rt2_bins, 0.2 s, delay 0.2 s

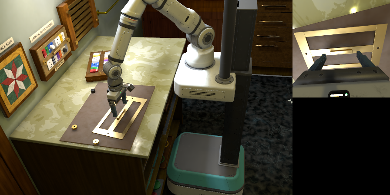R 411 348 58, 0 0 -100, 12 99 0, 97. Base. Camera -88 1347 940, 27 -75 -60, -96 -26 -9

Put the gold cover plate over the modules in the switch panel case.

0 129 128 125 128 128 129 31 128 128 128
